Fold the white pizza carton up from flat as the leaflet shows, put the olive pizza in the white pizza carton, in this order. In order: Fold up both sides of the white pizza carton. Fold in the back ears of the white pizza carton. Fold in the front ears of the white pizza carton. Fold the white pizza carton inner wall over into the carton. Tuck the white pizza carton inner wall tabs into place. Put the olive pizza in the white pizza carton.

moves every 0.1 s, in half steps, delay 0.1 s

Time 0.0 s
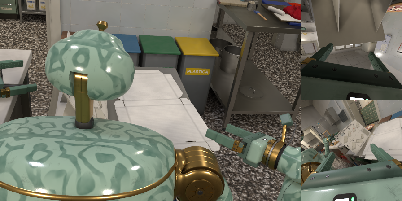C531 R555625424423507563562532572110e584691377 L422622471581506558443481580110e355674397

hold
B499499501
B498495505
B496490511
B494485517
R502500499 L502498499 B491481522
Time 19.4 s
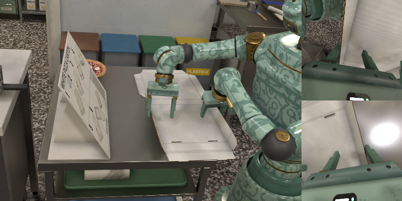C531 R524677516499594466400498496078e549647600 L576679529496594535404506474076e605645445

R469494556522570494500 L508490554483434486500
R477496559524582495512 L505494554480422483511
R483494560524584495500e495462507 L503496553479422481500e470482590
R486496554523576496505e494454505 L505498549483428483504
R490496543519556497500e496464501 L506498537487446488500
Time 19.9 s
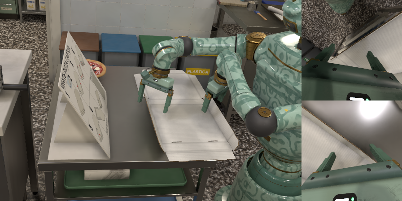C531 R518676531490599490420498560110e548638602 L577678543493599514440507420102e597640466

R494498529513538497500e497474500 L504498523491464492500
R498498513506518498500 L502498511496482495500
R501498504 L501500504499494498500
hold
R500498500500500500500
hold
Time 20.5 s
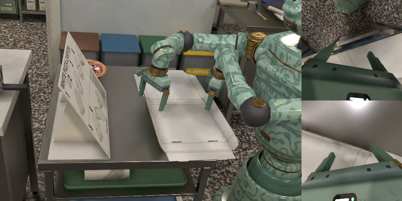C531 R517676534490600498432495573110e547635602 L578678546495600509455505411102e596638473

R502500499
R503504500 L501502502
R501518504500496500500 L499516514500496500500e498502510
R499532508500492500500 L497532524500492500500e499504520
R499532508 L497532521e500508516
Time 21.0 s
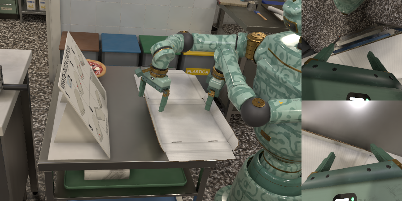C531 R517678535491600498431495572110e548637603 L578680548495600509457506410102e595639475

R502522506501502502495 L497524508503494500497
R514508507509526511500e498486501 L484510500514470498500
R523500514516550518487e495462494 L472500498523444496491e508530472
R527504513516562515500e494456484 L468502493523434496500e508528469
R526508509514560509483e493466474 L470508489517436498485e506516471
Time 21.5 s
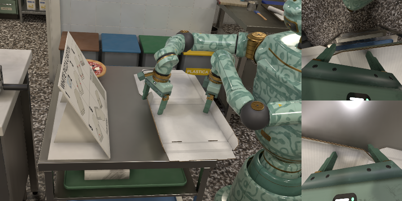C531 R520681537483598507449485584093e547632603 L573683550492598517483515403091e597643472

R526512499511552506500e495484467 L476512481510446499500e505512475
R519512491508542503479e497492469 L484514479506458500480
R514516483506528500500e497498466 L491516474504470499500
R510514481506514500484 L496514474504486499481
R503516476503492500500 L502516475504510502500
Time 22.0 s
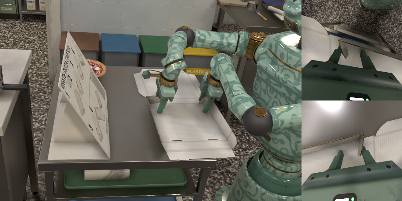C531 R526681535486597518483479596041e546629596 L569683545486597518520521404042e598645466

R499514477502470499500 L507514481504530502494
R496516480500452497500 L511514485503550500500
R493516482499446496500 L511514491502558499500
R495516491500464497500 L506514492500540500500
R499516498500490497512 L499514493500510500521
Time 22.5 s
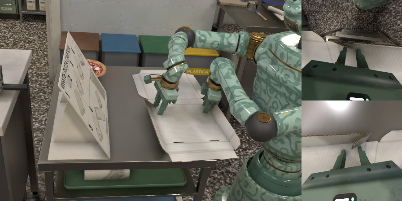C531 R525682531481598512454480586037e546628596 L572684542493597524486523404028e599644461

R505512509499534498500 L489510499494464500500
R510508521497564500540 L481508506486430499540
R508508533493556498534 L479510518483440499535
R502508536489522496520 L485508529485476497527
R486492533493482495500 L499490533492518499500
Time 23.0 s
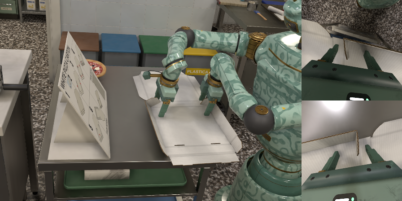C531 R526681535487598511482486597093e547630601 L569683545487598512519514403093e596639471

R476472524500448497506 L514470528498552501506
R470458508502426496500 L527458519500576500500
R469460495500416494500 L535462507497586500500
R472470474502406493500 L535472485494594500500
R484480451503402492500 L536480459493600498500
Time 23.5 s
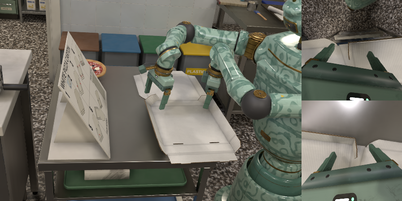C531 R519674538487599502432490573101e548624605 L574676550495599511464509407101e595629473

R501486419506400492500 L531488426492602497500
R515492402506402492500 L524494402490600498500e516466427
R522496394509402495500 L520500392490600501500e522468422
R521500397509402498504e509492397 L523502392490598501500e528464423
R520504401508402501500 L524506394489596499500e531464428
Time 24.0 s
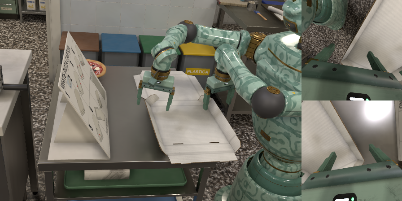C531 R521671515494600500401494491101e548618581 L581673528503600503404504471101e599619455

R517508403507400502505 L527510397489598499500
R513508412507406505500 L527512405490592501500
R511508421505414506500 L523510417490582501500
R509506440504434505500 L519506436493562501500
R504504462503458503500 L511504458494540500500
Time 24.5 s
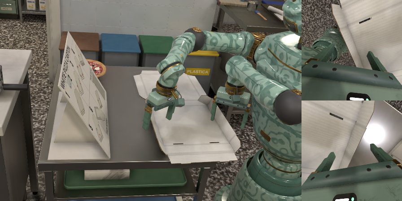C531 R525674492492600500440495420109e554618559 L587676503501600492413505549101e609611439

R503502482501478502500 L506502479497520500500
R502500496 L502500496
hold
hold
hold
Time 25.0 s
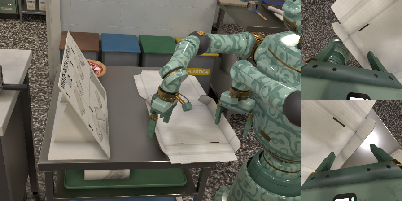C531 R525674488491600499452495412109e555618557 L588676500500600490420506560101e610610437

hold
R506522489500498500500 L505524490
R511544480 L507544481500498500500
R508544482 L505542485
R506528492498494501500 L499526493499504498500
R517510496490468506500 L486510493489534494500
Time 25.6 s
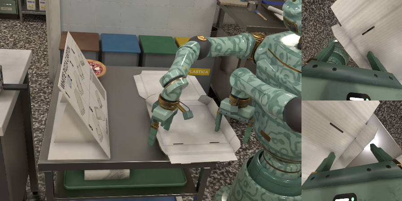C531 R526682485491600499453495412109e556623554 L589684497500600490420506560101e610614435

R532502491481440509488 L474502485481564487493
R536502495480432507500 L467506489480574489500
R535508504484434503476 L466512495484570490481
R529512512493444501500 L470516502488560495500
R520514517496454498477e486518539 L478518508492550497479
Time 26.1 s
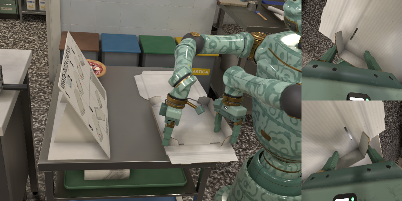C531 R534681484489597480501480402077e550623567 L582682495497598479461518590076e608606443

R511516525497468497500 L482520519493534498500
R503514524496484498484 L489518520493516498481
R495516528499506498500 L493520522493494498500
R491516523500526497500 L499518517494474500496
R489516520503538497500 L503520516497460500500e483526520
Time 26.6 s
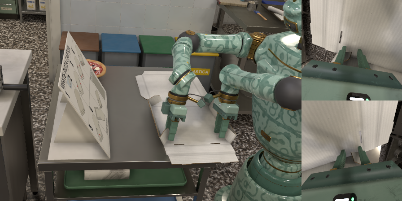C531 R535681489492597476516478404037e548625575 L579683500496597477475522594029e604606449

R489516515505540496500 L504520510499456498500e486530512
R491516511503528497500 L502520506499470498500e491524505
R495516507502508499512 L498518501500494500521
R504512502504474499500 L492516497504530502500
R510510496507450499536 L482514489510558505540
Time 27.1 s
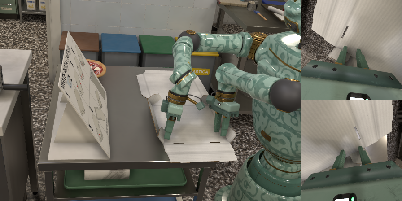C531 R533681491488597480497480402048e548624574 L580683501500597477457521588045e604608449

R505508488511458501500 L483512480512554505538
R499510490514482501500 L485514476511530504500
R490508498508498501500 L487512485505514503500
R487504506503510497507 L489508491502502499500
R479496503505540490500 L490500482506466492500
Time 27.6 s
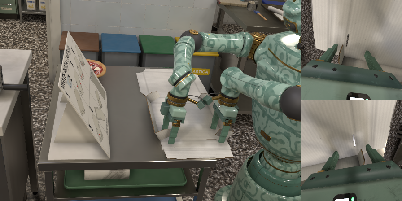C531 R534682490492599487519489402090e550622568 L576683498491599489487509599084e608609440

R471490491508570485508 L487490464515430484500
R469486482508588485500 L492486451521410482500
R471488488504594489506 L502486448522408483500
R478492506496594490500 L514492446522410486500
R487498519487588488503 L523494441522414486494
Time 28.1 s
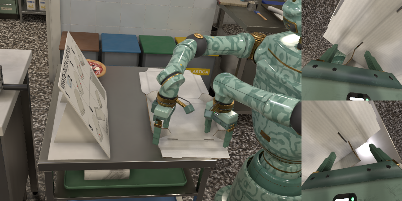C531 R527680487500600496452496413104e554622558 L575681487506600506429500571084e618616426

R499502533477582483500e466532583 L534498433527416485500
R508502543472578480500 L542500429529418488496
R511500546469570479500 L543502431527426492500
R513500542470562481503 L541504435523434496500
R509500532478546484500 L532506451516452497500
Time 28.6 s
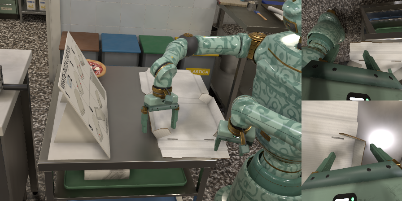C531 R527679497506596472406496466110e547632584 L585681469500594535400499504074e646627407

R506502519488530489500 L521506469509470498500
R502502509493512495500 L509504486504486499500
L503500495
R501498502500500500500
hold
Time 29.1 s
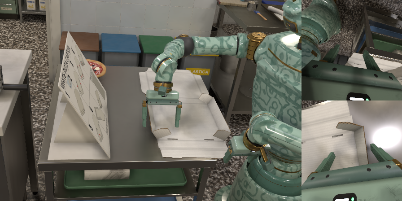C531 R527679501506593463401500485110e547635590 L588682463494591541401500484074e654629404

hold
R497504508500504500500 L495502507500504500488
R493508517500506500500 L491506511503508500500
R493512514 L494516508
R500514506500502500497 L498524501
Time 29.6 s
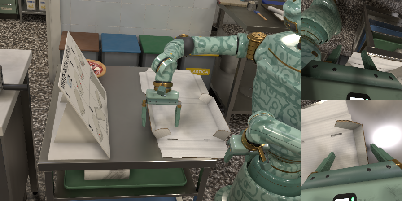C531 R526680503504593463401500487110e547636592 L587683464495591542401500488062e652630405

R503514500500502503500 L502532499
R504510499498500507500 L501536502
R504514499499500508500 L500538503
R506516500501500507497 L500536500
R506518500 L500528500
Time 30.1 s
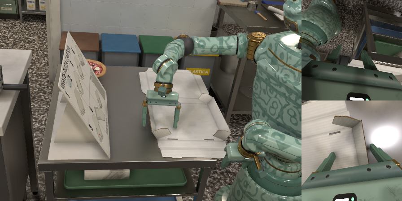C531 R527681503501592462401497488103e547636593 L587692465495591542401500488062e651634405

R503520500501500507500 L499518498
L500508500
L500502500
hold
hold
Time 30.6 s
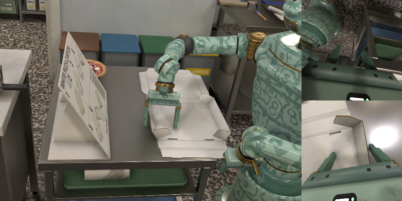C531 R527681503500592462401495488102e547636594 L587695464495591542401500488062e651635405

L497498515
L495494531
L496480532
L495462525
L497454524500490497500
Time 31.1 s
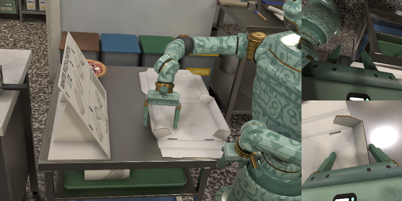C531 R527681503500592462401496488102e547636594 L587691470495591541401500487061e648634406

L496456532502478493507
R503520497500500506500 L494464542501462492500
L495472546498448491511
L497480548492444491500
L494484545486448491522
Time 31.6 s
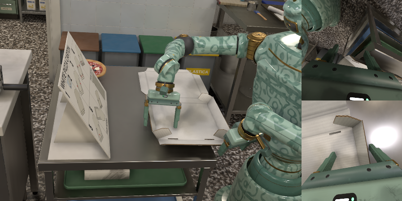C531 R527681503501592462401495488102e547636594 L586682479486592536413506452078e644631408

R500520497 L488486547479454491500
L481486545473464494503
L477484538470478497500
R500520497501500507493 L478484527469494498500
R506518498499500511500 L476486518470510502500
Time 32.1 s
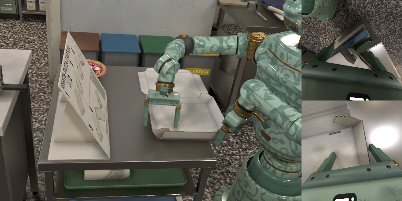C531 R528681503501593462401495487096e547636594 L582678489483598510430495429103e624622420

R506516498499502517489 L472484514474522507494
R510516499499502520500 L469486513480530507500
R507516499499502520500 L471490512485530507500
R507518499 L481494509491520505500
R506520498
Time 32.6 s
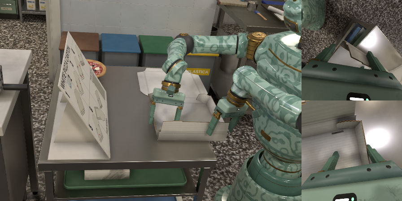C531 R529680504490591461402484489083e547636597 L576675492478598497418480447097e616614428

L496500501
hold
hold
hold
R510520496501498507492 L494498505500502503497
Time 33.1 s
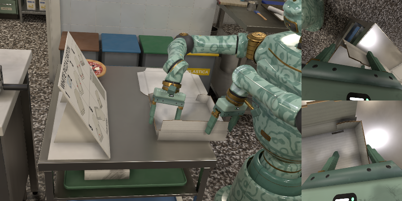C531 R529680504490591461402484489083e547636597 L575675492478598497417480448097e616614428

R514520498499496511500 L489498509500506506496
R509518498 L489496512501518510500
L488494513503530516496
L489492515507538518500
L490492522507544515496
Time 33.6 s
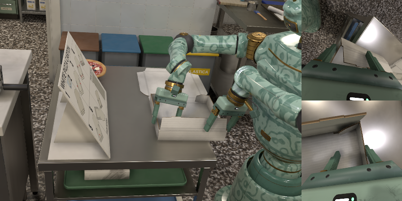C531 R531680504487591460403480487074e547636598 L574674494470595503412473462092e618614427

L491500526503544503500
L493508525499542490497
L494514521496538480500
L496516520495532476500
L497516515492524473500
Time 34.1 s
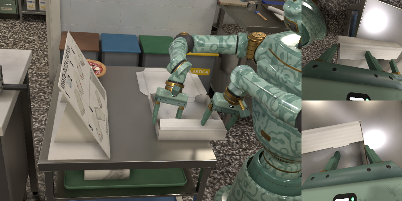C531 R531680504487591460403480487074e547636597 L573675499481598509402482493087e615614430

L498518513489518472500
L499524511488510471500
L499534508489502472500
L501544504494490478500
L503552500501482483500
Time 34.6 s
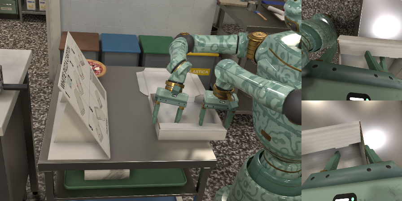C531 R531680504486591460403480487074e547636597 L572675501497600499400497496085e609610439

L505556493504482483500
R495504497502500499500 L495504497500500500500
R494504500502500499500
hold
hold
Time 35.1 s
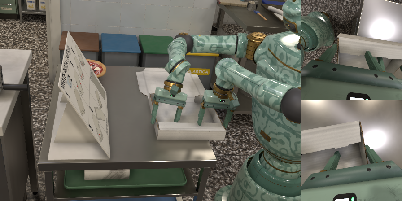C531 R530680504487591460403481486075e547636597 L571675501494600498400494493086e609610439

hold
R500520500502500493500 L505512503510508494500
R499532498502500487500 L510518505516514494500
R499532498504500489500 L508522503509512492500
R499530498503500497503 L504522502501506489500
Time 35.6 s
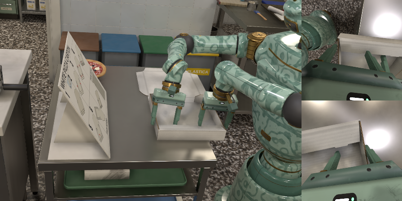C531 R530681504494592461402488486074e547636596 L572676501497600504400497499086e609613437

hold
L502512499
hold
hold
hold
